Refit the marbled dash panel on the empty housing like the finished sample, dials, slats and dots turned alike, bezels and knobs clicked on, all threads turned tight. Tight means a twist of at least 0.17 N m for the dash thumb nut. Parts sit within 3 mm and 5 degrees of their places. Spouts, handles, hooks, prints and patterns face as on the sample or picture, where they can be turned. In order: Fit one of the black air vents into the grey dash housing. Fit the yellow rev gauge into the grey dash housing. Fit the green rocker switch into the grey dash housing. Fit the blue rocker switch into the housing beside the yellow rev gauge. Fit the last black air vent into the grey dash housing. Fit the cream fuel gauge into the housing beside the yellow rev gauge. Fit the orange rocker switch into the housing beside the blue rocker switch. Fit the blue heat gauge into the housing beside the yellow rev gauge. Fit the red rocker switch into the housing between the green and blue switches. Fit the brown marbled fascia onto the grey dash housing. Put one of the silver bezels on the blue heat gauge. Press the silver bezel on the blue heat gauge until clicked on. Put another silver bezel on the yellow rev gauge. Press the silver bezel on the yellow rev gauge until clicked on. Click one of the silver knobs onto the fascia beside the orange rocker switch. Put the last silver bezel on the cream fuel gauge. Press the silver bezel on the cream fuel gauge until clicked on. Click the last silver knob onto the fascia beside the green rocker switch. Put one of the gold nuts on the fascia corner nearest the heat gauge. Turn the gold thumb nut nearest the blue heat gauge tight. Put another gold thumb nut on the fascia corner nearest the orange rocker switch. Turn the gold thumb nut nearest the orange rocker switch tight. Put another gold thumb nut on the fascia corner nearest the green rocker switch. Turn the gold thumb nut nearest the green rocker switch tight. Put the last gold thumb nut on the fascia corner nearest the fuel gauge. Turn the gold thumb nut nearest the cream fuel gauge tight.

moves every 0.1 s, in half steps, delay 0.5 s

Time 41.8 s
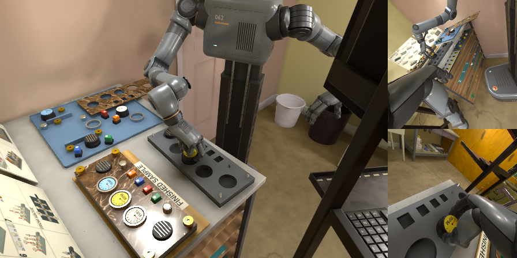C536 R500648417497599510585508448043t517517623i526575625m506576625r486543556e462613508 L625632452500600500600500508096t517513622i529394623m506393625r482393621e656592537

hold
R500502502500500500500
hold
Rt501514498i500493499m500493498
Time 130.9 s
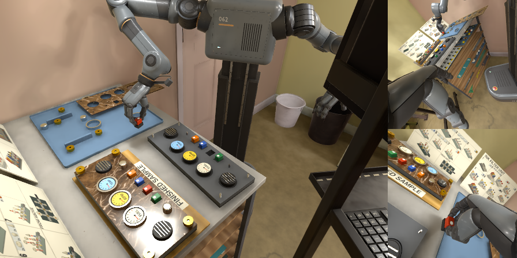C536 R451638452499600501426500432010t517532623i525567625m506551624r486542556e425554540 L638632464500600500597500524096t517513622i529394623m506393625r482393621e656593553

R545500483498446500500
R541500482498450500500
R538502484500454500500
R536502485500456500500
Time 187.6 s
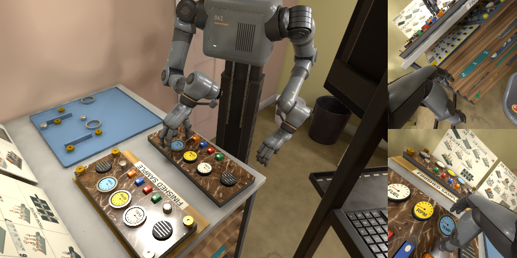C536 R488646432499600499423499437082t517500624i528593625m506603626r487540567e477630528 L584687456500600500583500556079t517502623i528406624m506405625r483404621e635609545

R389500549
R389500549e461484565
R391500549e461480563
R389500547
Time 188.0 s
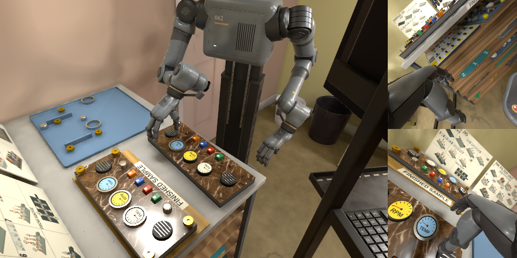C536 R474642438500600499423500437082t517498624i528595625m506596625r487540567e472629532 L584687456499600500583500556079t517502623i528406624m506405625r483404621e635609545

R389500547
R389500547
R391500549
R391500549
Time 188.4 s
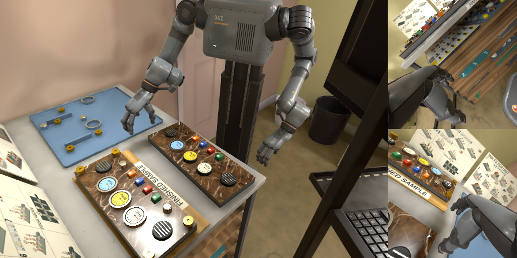C536 R451642448500600500423500436082t517498624i528596625m506596625r487540567e464627547 L584687456499600500583500556079t517502623i528406624m506405625r483404621e635609545

R393500548e478474536
R403508542
R416516537
R439528527
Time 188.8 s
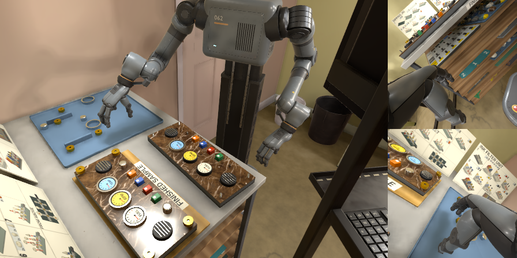C536 R427642458500600499423500436082t517498624i528596625m506596625r487540567e458623558 L584687456499600500583500556079t517502623i528406624m506405625r483404621e635609545

R462538516
R482538508
R495528503
R502516500
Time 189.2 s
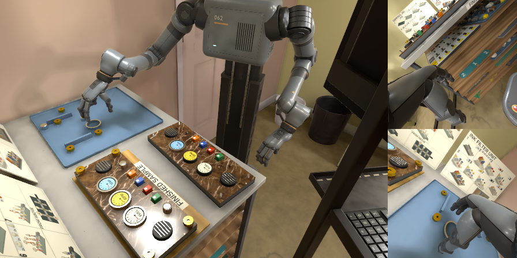C536 R405643468501600499423500437082t517498624i528596625m506596625r487540567e454618566 L584687456499600500583500556079t517502623i528406624m506405625r483404621e635609545

R502506498
hold
hold
R500500500
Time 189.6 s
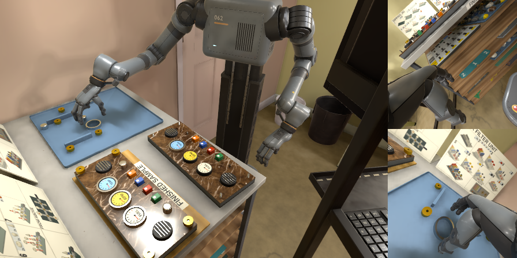C536 R397650471500600499423500437082t517498624i528596625m506596625r487540567e454617568 L584687456499600500583500556079t517502623i528406624m506405625r483404621e635609545

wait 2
R500516502497500503500t500503500i500495500m500495500
R498530502494500507500
R500532502t500503500i500495500m500495500
R500526500t500503500i500495500m500495500
R500514500t499503500i500495500m500495500
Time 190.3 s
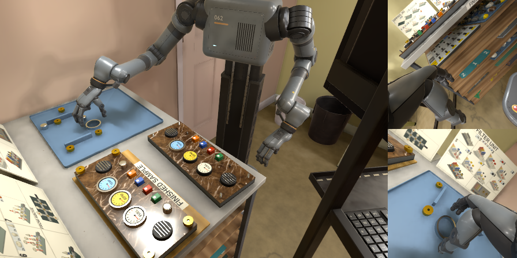C536 R397651471500600499423500437082t517498624i528596625m506596625r487540567e455618568 L584687456499600500583500556079t517502623i528406624m506405625r483404621e635609545

R500506498i500495500m500495500
Rt500504500i500495500m500495500
R500506500500500502500i500495500m500495500
Ri500495500m500495500
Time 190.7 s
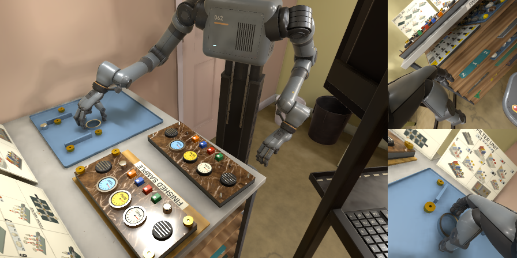C536 R397657471497600497423496437073t517501624i528590625m506591625r487540567e457619569 L584687456499600500583500556079t517502623i528406624m506405625r483404621e635609545

Rt501505500i500495500m500495500
Rt500506500i500495500m500495500
Ri500495500m500495500
Rt500507500i500495500m500495500
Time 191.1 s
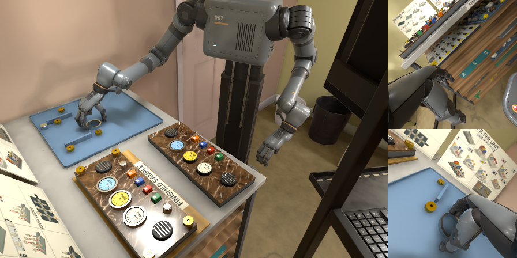C536 R397657471497600497423496437067t516501624i527584625m506584625r487540567e457620569 L584687456499600500583500556079t517502623i528406624m506405625r483404621e635609545

Ri500495500m500495500
Ri500499500m500499500
R498504500t501514501i500496500m500496499r500500498
R498500500t501520500i500493499m500494498r500500497
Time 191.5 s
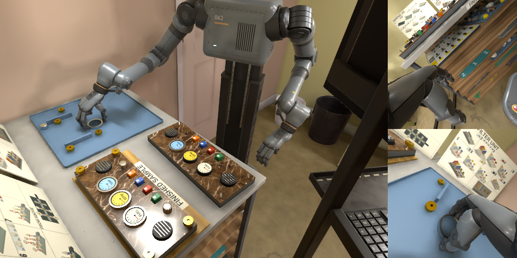C536 R397657471497600497423496437060t516501623i526578625m506579625r487540567e457620569 L584687456499600500583500556079t517502623i528406624m506405625r483404621e635609545

R498494500t501522500m500492498
R498480500t501522499i499491498m500491497r500500497
R500464498t502520499i499490498m500490497r500500497
R511446494r500500497
R527434488r500500497
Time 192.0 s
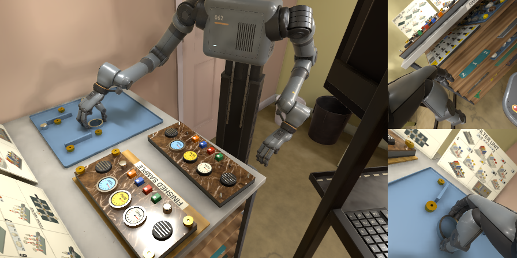C536 R397657471497600497423496437058t516502623i526576625m506576625r487540566e457620569 L584687456499600500583500556079t517502623i528406624m506405625r483404621e635609545

R560448470e493500484
R590470452502500498500r500501497e502510472
R610486440e511520459
R614496437500500498500e516522454
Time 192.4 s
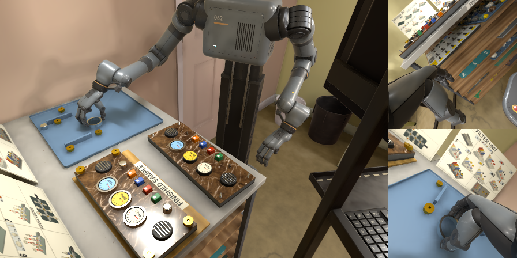C536 R397654471497600497423495437055t516504623i526575625m506576625r487540562e457619569 L584687456500600500583500556079t517502623i528406624m506405625r483404621e635609545

R614500439t501520499r500501499
R613500443500500498500
R613500443
R613500441
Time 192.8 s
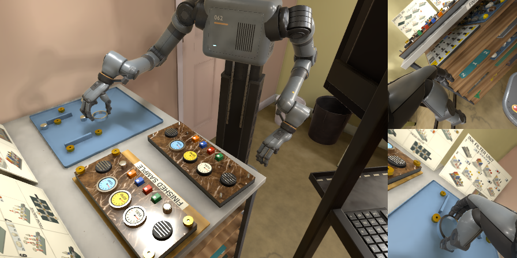C536 R409643465497600497423496437055t516504623i526575625m506576625r487541559e456620566 L584687456500600500583500556079t517502623i528406624m506405625r483404621e635609545

R613500441500500498500
R614500439501500496500e529510426
R613500441
R613500441502498498500
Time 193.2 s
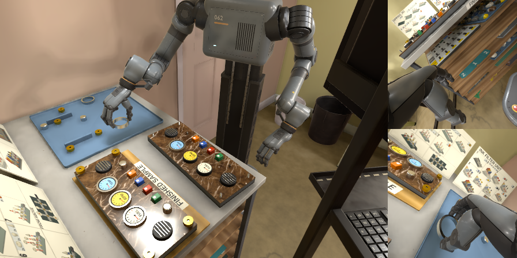C536 R434643452497600498422496437055t516504623i526575625m506576625r487542557e460625555 L584687456500600500583500556079t517502623i528406624m506405625r483404621e635609545

R613500441
R612498441500498498500e533488423
R606498446e507474424
R592500453500500498500e503470429
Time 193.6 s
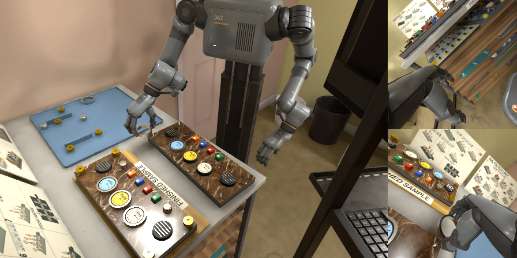C536 R458643440498600498422497437055t516504623i526575625m506576625r487542557e466628540 L584687456500600500583500556079t517502623i528406624m506405625r483404621e635609545

R574506461e520480445
R558510470e529490463
R536514484
R518516492
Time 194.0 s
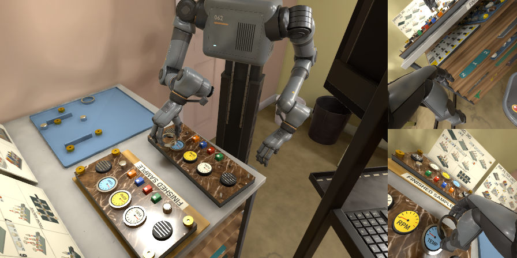C536 R483643427499600499423498436055t516504623i526575625m506576625r487542557e475627523 L584687456500600500583500556079t517502623i528406624m506405625r483404621e635609545

R505512497
hold
R500502500
hold
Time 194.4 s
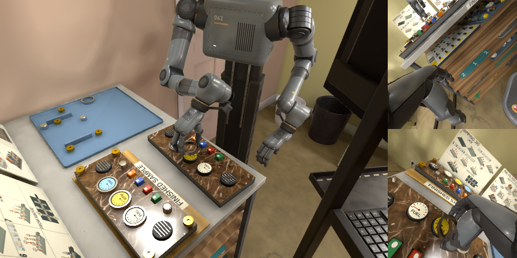C536 R500644418499600500423499437055t516504623i526575625m506576625r487542557e478623511 L584687456500600500583500556079t517502623i528406624m506405625r483404621e635609545

R502500500
hold
hold
R497502495497500512500
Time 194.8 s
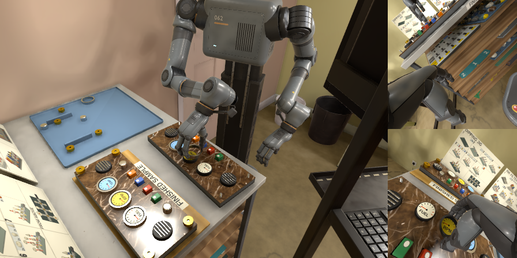C536 R502646417499600499423499437055t516504623i526575625m506576625r487542557e480623510 L584687456500600500583500556079t517502623i528406624m506405625r483404621e635609545

R495504493495500521500
R495508495497500516500
R494510499
R492508500
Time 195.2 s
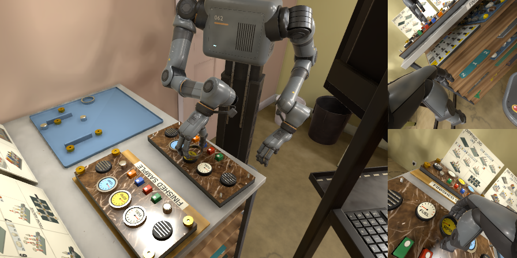C536 R502646417499600499423499437055t516504623i526575625m506576625r487542557e480623510 L584687456499600500583500556079t517502623i528406624m506405625r483404621e635609545

R492506500
R494506499499500496500
R496510499500500492500
R498512500500500490500
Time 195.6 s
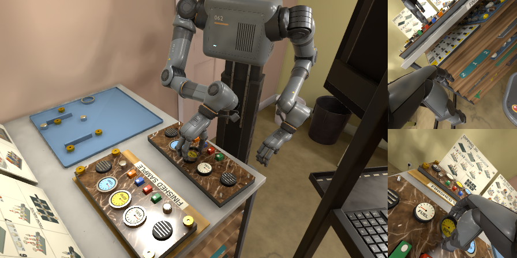C536 R501648416489599497423490437055t516504623i526575625m506576625r487542557e480622509 L584687456499600500583500556079t517502623i528406624m506405625r483404621e635609545

R498514500501500488500
R500510502
hold
hold
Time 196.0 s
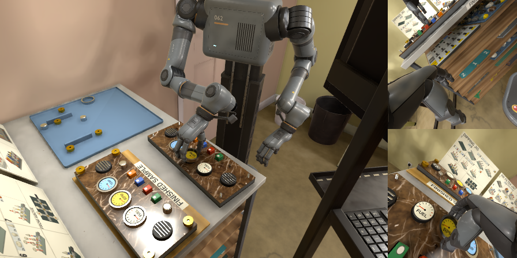C536 R500649416491600497423491437055t516504623i526575625m506576625r487542557e479623510 L584687456499600500583500556079t517502623i528406624m506405625r483404621e635609545

Rt501515500i500493499m500493499r500501499
Rt500505500i500498500m500497500r500501500
Rt500499500i500501500m500501500r500499500
Rt500499500i500501500r500499501
